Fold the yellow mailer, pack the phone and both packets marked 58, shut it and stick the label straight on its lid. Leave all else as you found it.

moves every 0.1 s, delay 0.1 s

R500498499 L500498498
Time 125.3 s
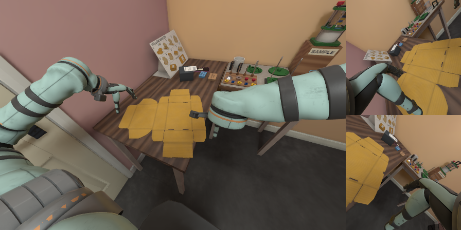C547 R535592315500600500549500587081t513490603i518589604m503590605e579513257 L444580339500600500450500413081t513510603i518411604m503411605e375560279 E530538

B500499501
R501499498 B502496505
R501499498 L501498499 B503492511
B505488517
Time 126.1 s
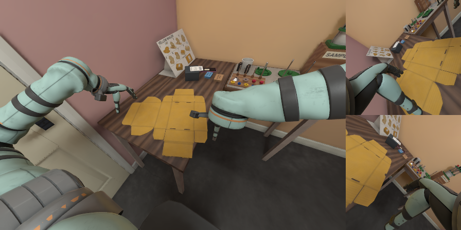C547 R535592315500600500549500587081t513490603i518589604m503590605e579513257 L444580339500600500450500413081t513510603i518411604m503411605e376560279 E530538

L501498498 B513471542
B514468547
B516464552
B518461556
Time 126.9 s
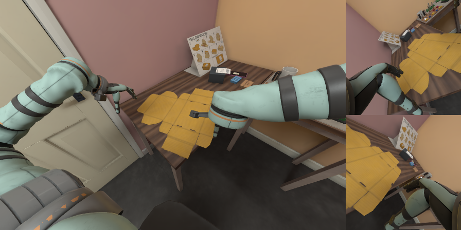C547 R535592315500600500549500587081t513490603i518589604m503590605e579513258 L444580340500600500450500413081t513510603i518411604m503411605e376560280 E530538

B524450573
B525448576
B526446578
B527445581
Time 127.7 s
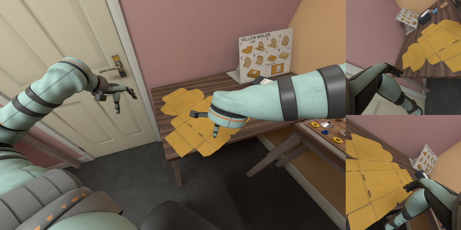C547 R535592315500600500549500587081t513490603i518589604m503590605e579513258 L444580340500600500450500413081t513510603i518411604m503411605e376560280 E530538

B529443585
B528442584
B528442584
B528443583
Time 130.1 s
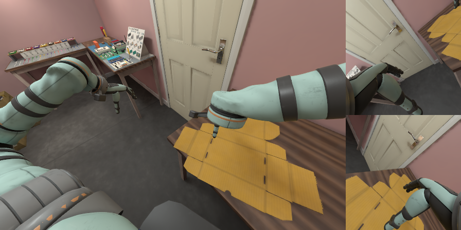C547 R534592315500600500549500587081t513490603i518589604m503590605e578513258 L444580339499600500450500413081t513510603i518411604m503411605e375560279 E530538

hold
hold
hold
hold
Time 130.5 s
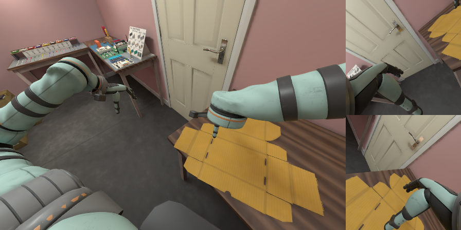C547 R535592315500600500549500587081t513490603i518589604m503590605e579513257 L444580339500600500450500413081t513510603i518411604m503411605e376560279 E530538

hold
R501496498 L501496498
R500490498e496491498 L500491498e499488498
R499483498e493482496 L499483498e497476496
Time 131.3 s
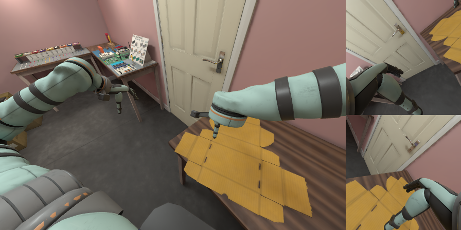C545 R538592320500600501550499587081t513490603i518589604m503590605e579512259 L447579345500600501450501414081t513510603i518411604m503411605e378556284 E530538

R501478500e494480496 L501478500e499473499
R501479499e495481496 L501479499e499474499
R500481498e495482497 L500481498e499476498
R500481498e495483498 L500481498e499476498
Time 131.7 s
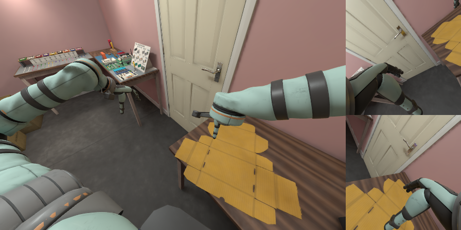C543 R540593324500600500550500587081t513490603i518589604m503590605e579513261 L450581349500600501450500414081t513510603i518411604m503411605e380555288 E530538

R501481499e495482498 L501480498e499475499
R501479499e495480497 L501478499e500473499
R501480499e495481497 L501479499e500474499
R501482499e496483498 L501482499e500477499
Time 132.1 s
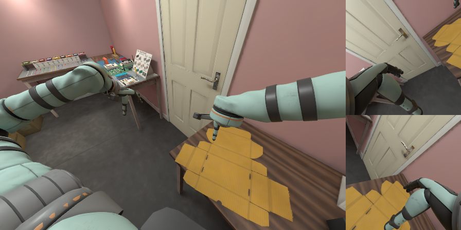C542 R543594328500600500550500587081t513490603i518589604m503590605e579514263 L453582353500600501449500414081t513510603i518411604m503411605e382553291 E530538

R501483499e496483499 L500482499e500478499
R501485499500500500500e495484500 L500484499e499476499
Re496490501 L501491499499500500500e500484500
Le500496501
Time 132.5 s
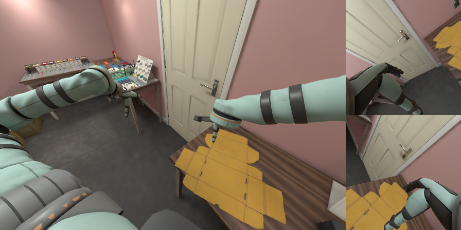C540 R545598331500600500550500587081t513490603i518589604m503590605e580516265 L454585356500600500449500414081t513510603i518411604m503411605e383553294 E530538

hold
hold
hold
hold
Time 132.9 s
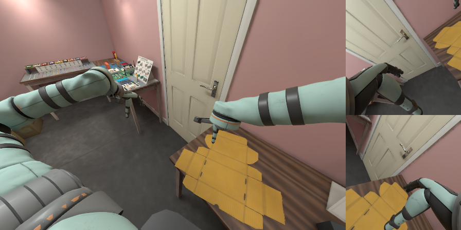C540 R545598331500600500550500587081t513490603i518589604m503590605e579516265 L454585356500600500449499414081t513510603i518411604m503411605e383553294 E530538

E493502
R500497498 E471509
E439520
E407531
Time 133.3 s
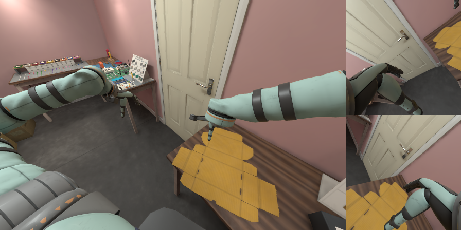C542 R534597335500600500541500591081t513490603i518589604m503590605e575515273 L441584351500600500459499409081t513510603i518411604m503411605e377552282 E524540

E385538
E378540
L501498498 E390536
E418527
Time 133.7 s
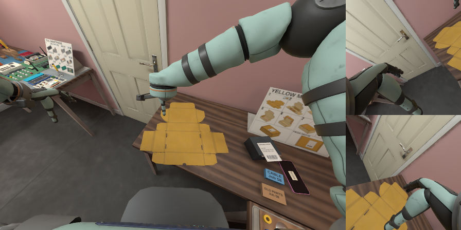C552 R478593339500600500492500600081t513490603i518589604m503590605e544511305 L389581309500600499508499400081t513510603i518411604m503411605e366549217 E495549

hold
hold
hold
hold
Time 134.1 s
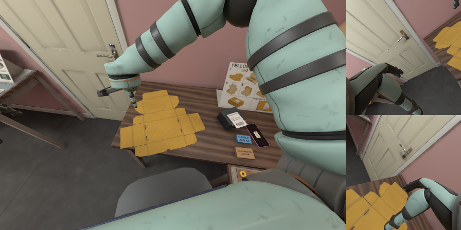C555 R460592335500600500476500597081t513490603i518589604m503590605e531510311 L378580291500600499523499403081t513510603i518411604m503411605e370548196 E486552

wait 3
R501499498499500500500
R501502495496501501500
R499509487491502504500
R496516476484504507500e504514509
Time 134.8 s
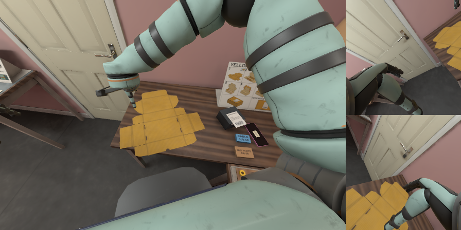C555 R460594333499600496477504597081t513490603i518589604m503590605e532512313 L378580290500600499523499403081t513510603i518411604m503411605e370548196 E486552

R494520465475507510500e507519512
R491520454467510514500e512529517
R488516446461514517500e516536519
R484507442454518518500e518544519
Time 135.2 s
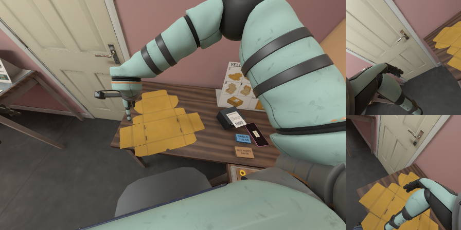C555 R455602315479588458485540590081t513490603i518589604m503590605e536524319 L378580290500600499523499403081t513510603i518411604m503411605e370548196 E486552

R482493443447522519500e522552518
R481477452442527520500e528556515
R482463467437531520500e534563511
R487454490432535518500e537568504
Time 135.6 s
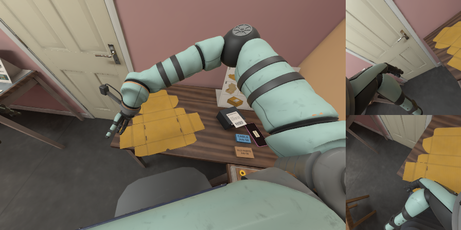C555 R445595292438525425490592538081t513490603i518589604m503590605e548547326 L378580290500600499523499403081t513510603i518411604m503411605e370548196 E486552

R495451517428538515500e541571496
R506457544427540513500e544570488
R521473566425541511500e546570479
R537493580423541510500e547567469
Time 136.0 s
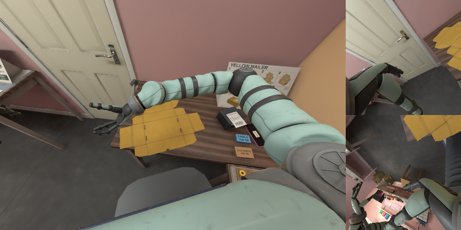C555 R443574305412454489466579449081t513490603i518589604m503590605e566574321 L378580290500600499523499403081t513510603i518411604m503411605e370548196 E486552

R553516584424539508500
R567540577426537507500
R577559563428536506500
R583570544431533506500e542538445
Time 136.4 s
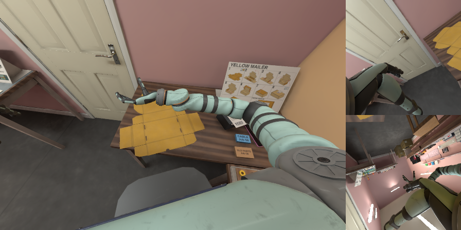C555 R468586342437489577423497436081t513490603i518589604m503590605e587596303 L377580290500600499523499403081t513510603i518411604m503411605e369548196 E486552

R584574524436531506500e538531443
R581573504441528505500e535522444
R575566488447525504500e531513447
R567557477453522503500e527507451
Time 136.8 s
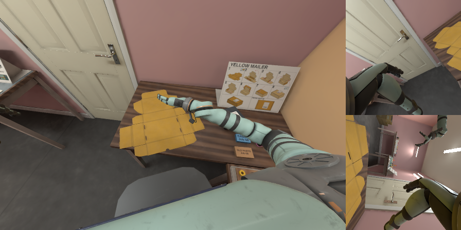C555 R504620350470562572410457499081t513490603i518589604m503590605e603605280 L377580290500600499523499403081t513510603i518411604m503411605e369548196 E486552

R558546470458519503500e522503456
R548536468465516503500e519499462
R538526470472513502500e515497469
R530518475478510501500e511497476
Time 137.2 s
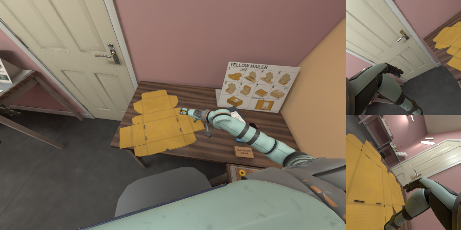C555 R527640337480592532418466546081t513490603i518589604m503590605e611605264 L377580291500600499523499403081t513510603i518411604m503411605e369548196 E486552

R521511481484507501500e508497484
R511505489491504501500e504498491
R504501495
hold
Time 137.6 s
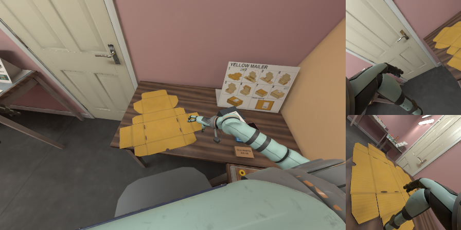C555 R535645329480597515423475559081t513490603i518589604m503590605e613604259 L377580291500600499523500403081t513510603i518411604m503411605e369548196 E486552

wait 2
R501499500
hold
Li499500500m500504500
Li498500500m500524497
Li496500500m501545480
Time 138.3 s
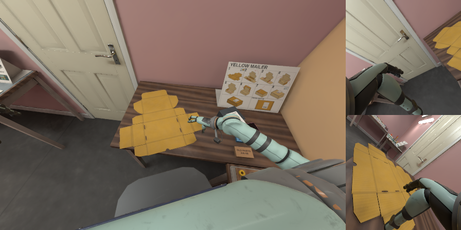C555 R535645329481597515423475559081t513490603i518589604m503590605e613604259 L377580291500600499523499403081t513510603i517411604m503413605e369548196 E486552

Li496500500m501546466
Lm501530461
Lm500512475
hold
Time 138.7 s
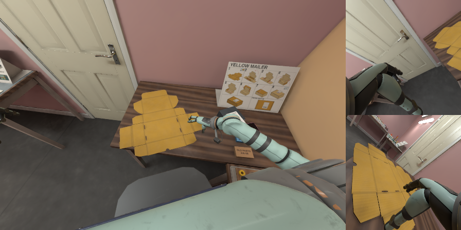C555 R535645329481597515423475559081t513490603i518589604m503590605e614604259 L377580291500600499523499403061t513510603i514412604m504462570e369548196 E486552

Lm501501496
hold
Ri499500500m500496500
Ri498500500m500476497 Lm500500499
Ri496500500m501454480
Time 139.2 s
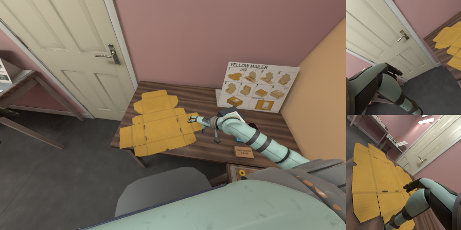C555 R535645329481597515423475559081t513490603i517589604m503588605e614604259 L377580291500600499523499403060t513511603i513412604m506464563e369548196 E486552

Ri496500500m501454466
Rm501470461
Rm500489477
Rm501497488
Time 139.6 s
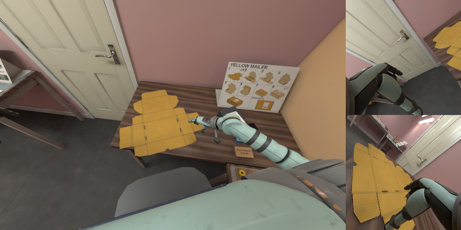C555 R535645329481597515423475559061t513490603i514588604m504538570e614604259 L377580291500600499523499403060t513511603i513412604m505464562e369548196 E486552

Rm501499495
Rt500502501i500498501 L502500500t500498501i500502501
R500503499t500507501i500493500 L517516503502505500500t500493501i500507499
R501509499t500510498i499488494 L534535507505511500500t500490498i499512494
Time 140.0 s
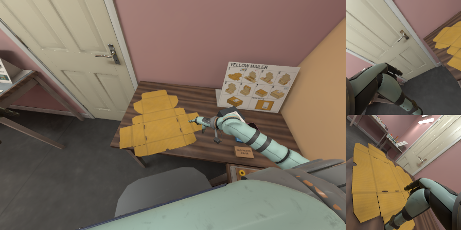C555 R535645329481597515423475559059t513490603i513587605m505537562e613604259 L378581291500600500523500403059t513510603i513413605m505464562e369548197 E486552

R501512499t500512494i500488490 L542544509506513500500t500488494i500513490
R501512499i500489487 L544546510505513499500i500511487
R501512499i500497494e499502498 L544546509505514499500i500503494e496523517
R501512499t497499492i500496495e496505498 L544545508506514499500t497501492i500503495e498551516
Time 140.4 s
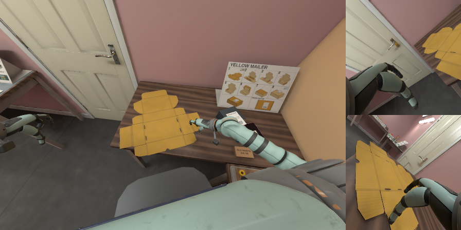C555 R535651329480597515423475559033t517508603i513571594m506536562e612605258 L396601295500600507504507400032t517492603i513430594m505464562e367554202 E486552

R500511499 L545545509506514499500e504566515
R500511499499500500500t499499487 L545546509506514499500t499501487i500502498e512568514
R500511499t499501493 L545546508505514499500t499499493e518564512
R501511499t500503495 L545545508505514499500t500497495
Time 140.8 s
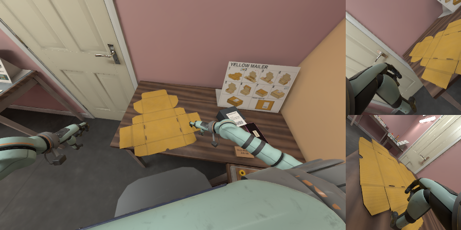C555 R535657329481597514423476559033t513507594i513568591m506536562e611607258 L415621299504599515483515403033t513493594i513432591m505464562e372582208 E486552

R501510499t500501500i500498500 L544545508506513499500t500499500i500502500
R500509500t500503501i500496500m500500499 L544545508506513499500t500497501i500504500m500500499
R500509500t500502499i500501500m499500500 L543546507504510499500t500498499i500500501m500499500
R500508499i500502500 L539547507502506500500i500499500m500499500
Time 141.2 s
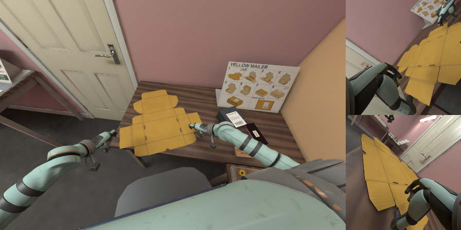C555 R535662329481597514423476559029t513509593i513566591m506536562e609608258 L434642304508597521465523409029t513491593i513434591m505464562e384603212 E486552

R501505499m500500501 L530548506501503500500m500500501
Ri500501500 L520548504
R500503499 L510535501
R499507499 L503519499
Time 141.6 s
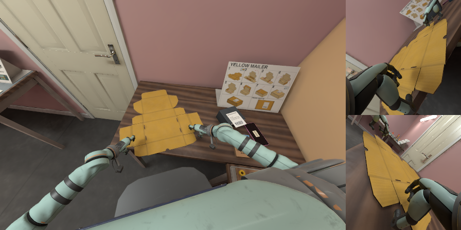C555 R535664329480597514423476559029t513511591i513568591m505536562e609609257 L446663306509597522461524411029t513489591i513432591m505463563e395614214 E486552

R500506500 L499507499
L499501499
hold
R500502500
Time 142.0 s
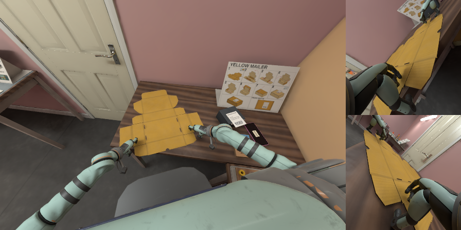C555 R535666329481597514423476559028t513512591i513568591m505536563e608609259 L446667306509597522461524411029t513489591i513432591m505463563e396614215 E486552

Rt500499500
Rt500498500
L500498500
L500497501
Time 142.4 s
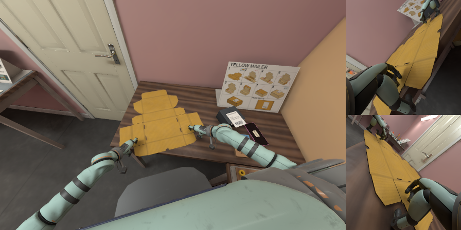C555 R535666329481597514423476559029t513511590i513568591m505536563e608609258 L446667306509597522461524411029t513489591i513432591m505463563e396614215 E486552

hold
hold
hold
R497501499t500498500 L504498500
R493500498 L508498501
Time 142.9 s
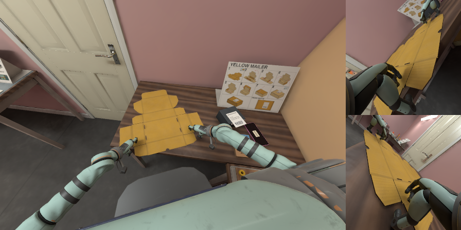C555 R535666329481597514423477559029t513511590i513568591m505536563e608609258 L446666306509597522461524411029t513489591i513432591m505463563e397614215 E486552

R488500497 L512498502
R487500496 L512498503
R491496497 L508495502
R494493498t503500500 L504492500t501500500
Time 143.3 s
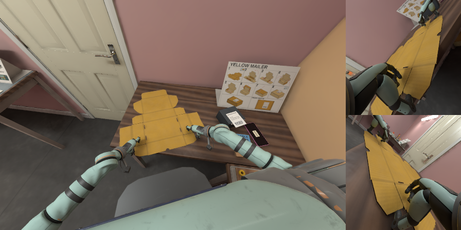C555 R531665328481597514423477559031t509509591i513568591m505536563e605611257 L451666307509597522461524411029t510490591i513432591m505463563e399617216 E486552

Rt505501500 L503493500
Rt507502499 Lt505499499
R498498498
Rt508503499 Lt507498499
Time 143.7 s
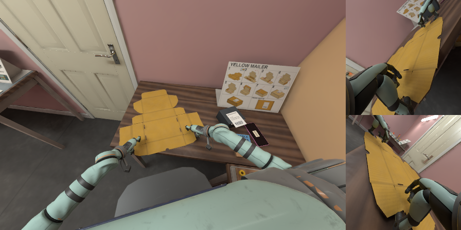C555 R530664328481597514422476558032t509508591i513568591m505536563e606611257 L451664307509597522461524411030t508490591i513432591m505463563e399616216 E486552

R498498498500501500500t509503499 Lt508498499
R497496498 L502496500t509498499
R495491498t509503499 L503491500t510498499
R493486498t509503498 L506486501t510498499
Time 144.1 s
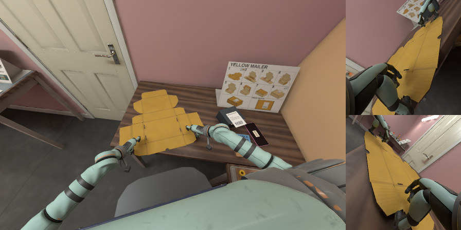C555 R531663328482597514422477559031t510509591i513568591m505536563e606611257 L451663307509597522461524411029t509490591i513432591m505463563e398616216 E486552

R491482497t510503498 L510482502t510498499
R488480496 L513481503t510498499
R484481496t511503498 L515481503t511498499
R481486495 L517485504t511499499
